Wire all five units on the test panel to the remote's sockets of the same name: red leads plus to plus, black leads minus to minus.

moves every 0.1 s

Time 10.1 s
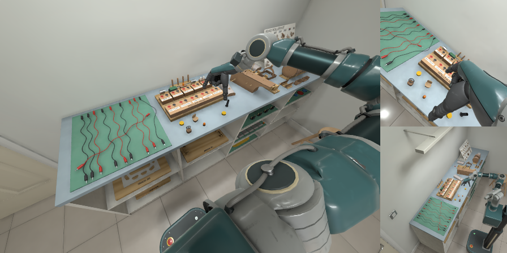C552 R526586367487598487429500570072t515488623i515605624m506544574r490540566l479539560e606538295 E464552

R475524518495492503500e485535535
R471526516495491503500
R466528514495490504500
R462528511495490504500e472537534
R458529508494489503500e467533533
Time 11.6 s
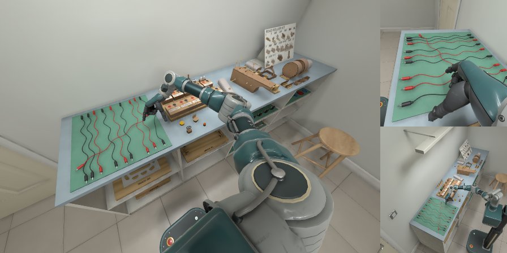C552 R451627360501587451400502502072t515488623i515605624m506544574r490540566l479539560e541584335 E464552

R449511466497485501500
R452508464498485501500
R456506463498485500500
R460504463498486500500
R464502464499487500500
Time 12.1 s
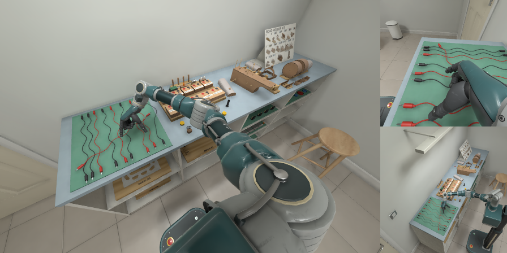C552 R427631342514584448403501475072t515488623i515605624m506544574r490540566l479539560e514587332 E464552

R468501465500487500500
R472500467500488500500
R475500469499489500500
R479499472499491501500e471494489
R482499474500492501500
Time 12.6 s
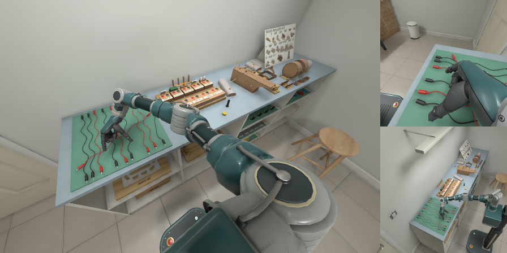C552 R414631326524584451411500455072t515488623i515605624m506544574r490540566l479539560e496586326 E464552

R486498478500493500500
R489498481500494500500
R492499486500496500500
R495499490500497500500
R497499494
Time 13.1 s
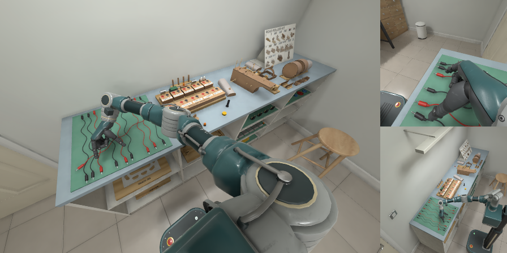C552 R410630319528584453415500447072t515488623i515605624m506544574r490540566l479539560e488584322 E464552

hold
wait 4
R500499497
hold
hold
R501500498
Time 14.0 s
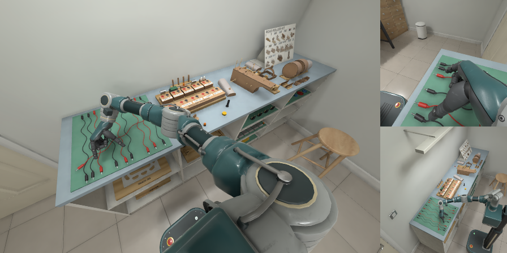C552 R409630318528584453415500448072t515488623i515605624m506544574r490540566l479539560e488584322 E464552

Rt500502501i500492502
R501506498t500507502i500487502
R501514498t500512501i500490501
R500518498t500513501
R500517498i500496499
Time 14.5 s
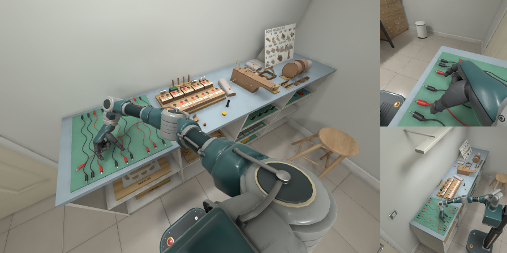C552 R409636318528584453415500448051t515502626i515593625m506544574r490540566l479539560e487586320 E464552

R500510498
R501503499501500500500t500496499i500495500
Rt500510500i501485499m500500498r500500498l500500498
Rt500501499i500501500m501500500r500500499l500499500
R500500497t500506500i500496500m500500499l500500499
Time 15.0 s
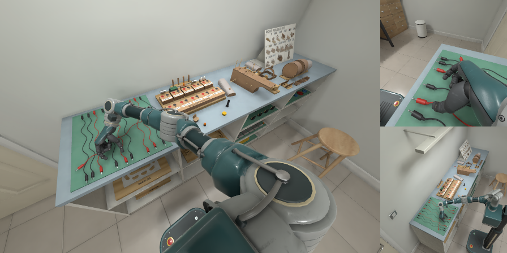C552 R410638318528584454415500448042t515507625i515584625m507544574r490540565l479539559e487587319 E464552

R498499491498500502500t500496499i499508500m500500501r500500501l500500501
R496499483496500505500
R495500477495500508500
R494501474495501510500
R495505480496501508500
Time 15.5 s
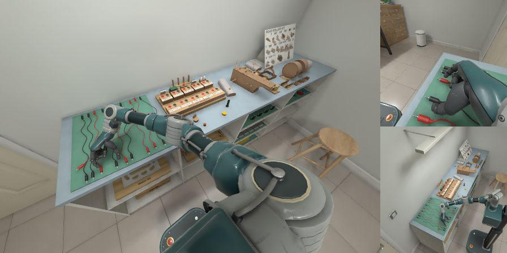C552 R407639308518583448415486448047t515504624i515589625m506544574r490540566l479539559e491594319 E464552

R497509488
R496510493499500501500
R494508495
R493503494
R492499494t498500500
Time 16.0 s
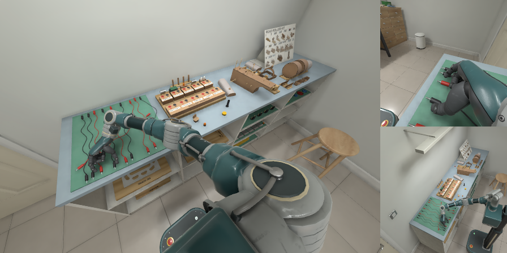C552 R404642305517583446416484449048t516503624i515589625m506544574r490540566l479539559e489596316 E464552

R496493498e495493502
R501485504501500498500t498501500
R508486515504500494500t500501500
R512493523506500491500t501500500
R511497523505500491500
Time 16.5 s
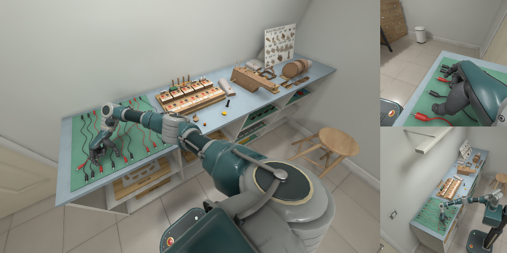C552 R406638313524584451415494448047t514504624i515589625m506544574r490540566l479539559e488590319 E464552

R508498517504500493500t501500500
R505499509503500496500
hold
hold
hold
R500501496t500503496i500495492
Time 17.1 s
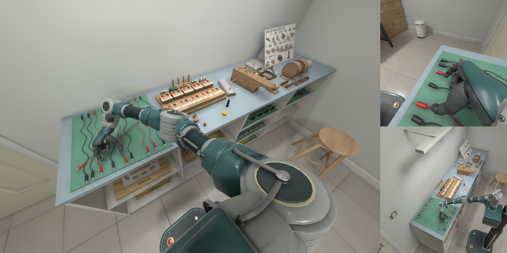C552 R408637317528584454415500448047t515504624i515589624m506544574r490540566l479539559e487587319 E464552

R501503494500501500500t500508490i501490484
R501504493500502500500t501511484i502490485
R501504493t501510487i501491492
R501503493500502500500t501510492i501490497
R501503493t501509497i501494499
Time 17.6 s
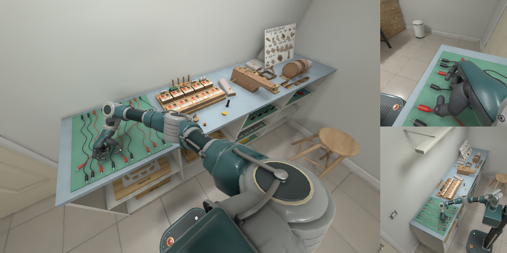C552 R409639314527584453413500451022t516520607i517571608m506544574r490540566l479539559e489590320 E464552

R501503494500501500500i501495499
R501504494500502500500t500502500i500498499
R501504494t500504499i501491497m500500498r500501498l500500498
R501503493500502500500t500499500i500498501m499500500r500501500l501500500
R500503493t501502500m500500501r500500501
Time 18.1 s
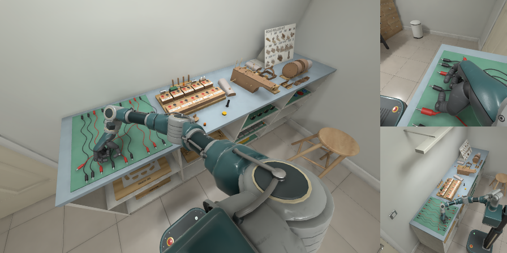C552 R409642311526584452412500453013t517526606i518565607m506543574r490541565l479539559e492592320 E464552

R500504493501501500500t501506499i501495499m500500499r500499500l501500500
R500504494501501500500t500501500i500501500m500500501r500499500l500500501
R501504495500502500500t500500501m500500501
R501506495i499503501m500500501r500500501
R501508495500501500500
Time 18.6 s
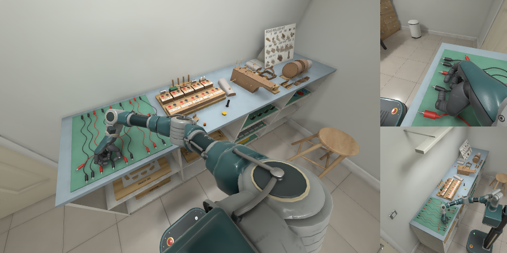C552 R409644309525584451411500455012t518528607i517566608m506543574r490540566l479539560e494595320 E464552

R500510495
R500511497
R500512498
R500511498
R501509498t499500500
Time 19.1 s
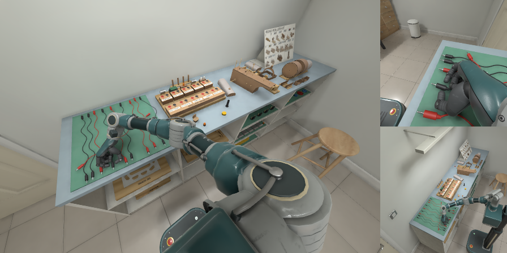C552 R408649308524584451410500456011t519528606i518565607m506543574r490540566l479539560e493597319 E464552

R501509498r500501500l500500499
Ri500501501
hold
Rt497500501
R501508498
R501505498i499502502
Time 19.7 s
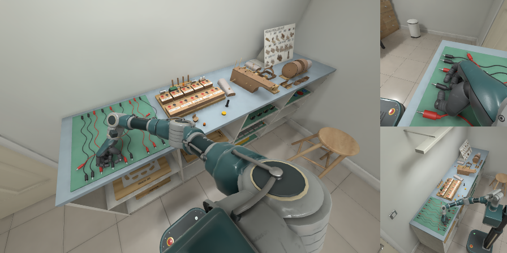C552 R408649309523584452410499456011t519528606i518565607m506543574r490540566l479539559e492597319 E464552

R501504497t496499501
hold
Rr499500501
Rt496500501
hold
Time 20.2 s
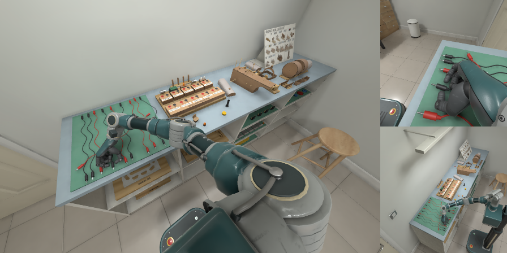C552 R408648308524584451410500456012t518528606i518565607m506543574r490540566l479539559e493597318 E464552

Rt496501500i499501501
Rt499505500i501496501
Rr501500500
Ri501495500
Rt499503500i500495500
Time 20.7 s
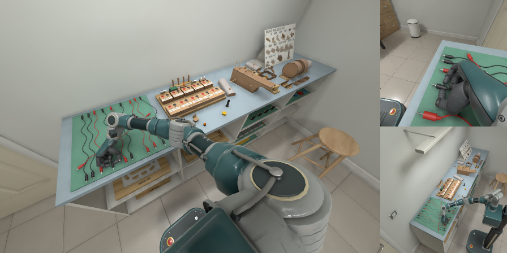C552 R408648308524584451410500456005t518532606i519561608m506543574r490540566l479539559e493597318 E464552

Ri500495500
Rt499502500i500495500
Rt499503500i500495500
Rt499501499i500498499
Rt500504498i501496498m500500498r500500498l500500499
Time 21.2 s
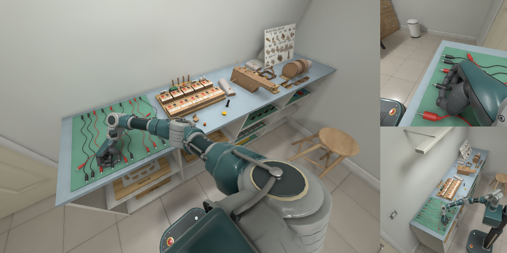C552 R408648308524584451410500456002t518533606i519557607m506543574r490540566l479539559e493597318 E464552

Rt500508496i501493496m500500497r500500497l501500497
Rm500500497
R503504499i501493497m500500497r500500497l501501497
Rm500500497r500500497
Rm500500497r500500497l500500498
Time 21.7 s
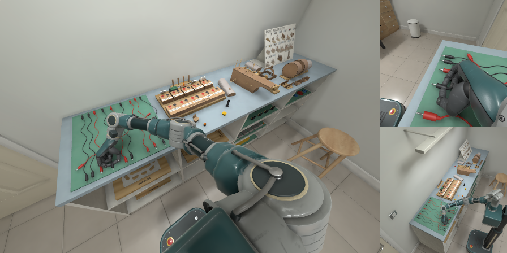C552 R409648308524584451410500456000t518535605i519556607m506543569r490540562l479540555e493597318 E464552

Rm500500497r500500497l500500498
R502502499
R502498499m500500497r500501497l500501498e501497502
R502492498e504495505
R502484497m500500497r500501498l500501498
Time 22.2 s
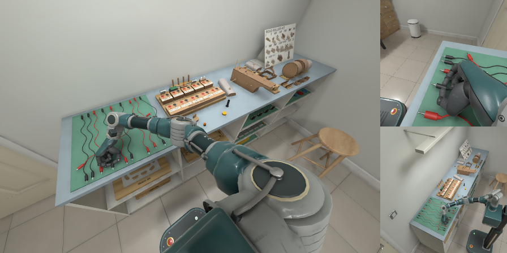C552 R409646308524584451410500456000t518535606i519556608m506543565r491541558l479541552e494596319 E464552

R502470496504501501500t500505498i501495497m500501498r499501498
R502455494508503502500t500503499i501496498l500501499
R503447493510504503500m500501501r499501500l500500501
R502445492511504503500t501504498i501495498l500500501e515476519
R501445492511504503500t501505497i501494497m500501500r500501500e510472517
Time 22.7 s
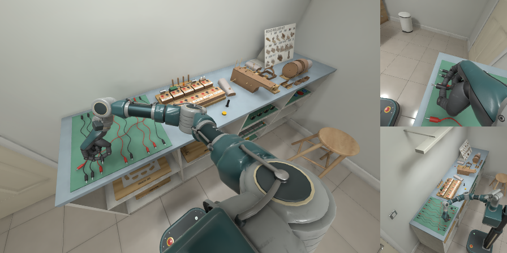C552 R410621305518592465408503461001t518534606i519556608m506545564r490542557l478541552e503588328 E464552

R501445492510504503500t501506497r500501499l500501499
R502446492510504503500t500507497i501493496m500500499
R502447492511504503500t500508497i501492496
R501446492511504503500
R501446492511504503500t501508496
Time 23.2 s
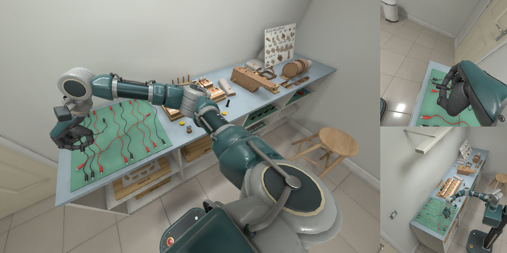C552 R410592303510598483405504470001t517535606i519556608m506545563r490543556l478542551e504572334 E464552

R500447494511504503500e493463504
R498448498510504503500e492462502
R494453505511504502500e490464499
R491460511511504502500t500505498i501495497
R486468521511504503500t500503499i501496498
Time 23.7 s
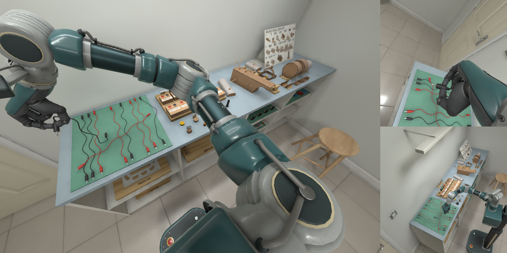C552 R408568307504600502403505478001t517535606i519556608m506545563r490543556l478542551e500553335 E464552

R481476530511504503500m500500501r500500501l501499501
R477483537511504503500t501504498
R475487540511504503500t501505497i501495497
R474489542511504504500t501506497r500500499e487485492
R473489542511504504500t501507497i501494497m500500499l500500499e485486490
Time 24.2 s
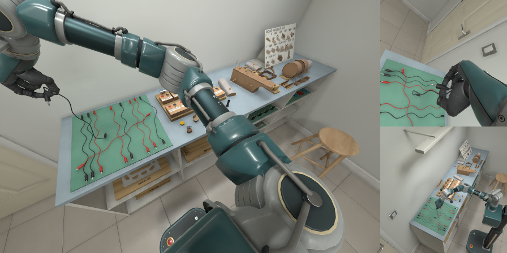C552 R395559329500598521401503486001t518534606i519556608m506545564r490542557l478541552e494543331 E464552

R474489543512504504500i501493496e483488489
R474489542512504503500t501508496i501492496r500501499e480489486
R482493530508502502500e486493489
R492498512504501502500l500501500
hold
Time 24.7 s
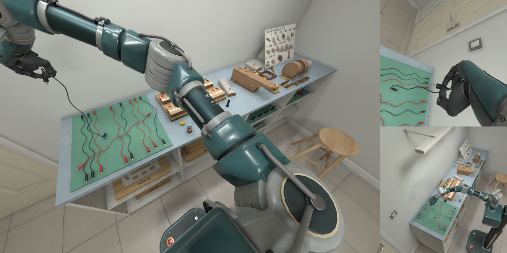C552 R386555345497594534400500491001t518534606i519555608m506545563r490543556l478542551e487538326 E464552

R501500498t500505497i501495497
Rt500504498i501497498
Rm500500501r500499501l501499501
hold
Rm500500502r500499501l501499501
hold
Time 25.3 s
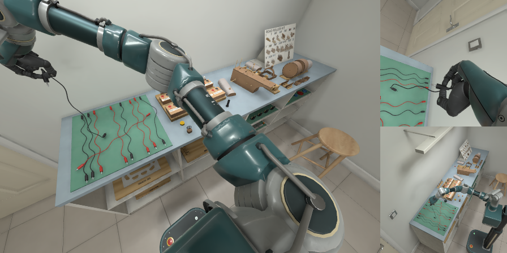C552 R386556345497594534400500491001t517534606i519556608m506545564r490542557l478541552e487539326 E464552

hold
hold
hold
hold
hold
hold
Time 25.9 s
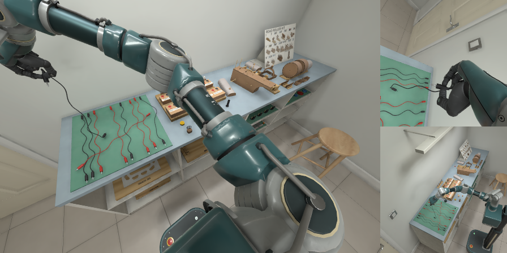C552 R386556345497594534400500491001t517534606i519556608m506545565r490542557l479541552e487539326 E464552

R499485498502501500500
R499471498503502499500
R499464497503503499500t501504498i500495497r500500501l500500501
R499465498503503499500i500496498
R499466498503502499500
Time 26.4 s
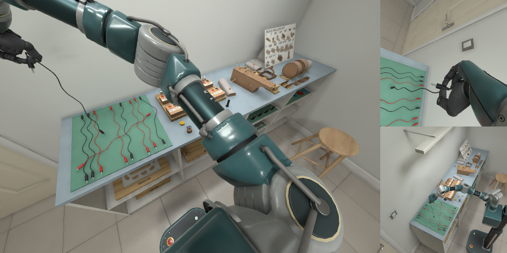C552 R385542345499593538400501495001t518534606i519556608m506545565r490542558l478541553e483530322 E464552

R502466499503502499500
R511463502503503500500
R521461505503503500500
R529462508503503500500
R531464509503503499500e517481501
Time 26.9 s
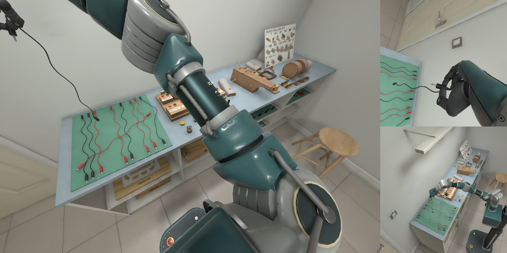C552 R393523347502591542400502499001t518534606i519556608m506545565r490542558l478541553e485519318 E464552

R532466509503503499500e517480501
R533468508503503499500e519483503
R542478511503502499500
R553488515503502499500
R561496519503503499500
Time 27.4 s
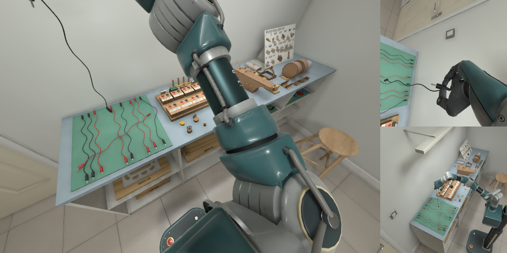C552 R415509355505588547400504504001t518534606i519556608m506545565r490542558l478541553e501513325 E464552

R564499519502503499500t500505498i501495497m500500499r500500499l500500499
R564500518502503499500i501494497r500501498l500501499e553509519
R563500518502503499500t500506497i501493496m500500498
R563499518503503499500t501507497
R562500518503502498500t501508496i501492495l500500499
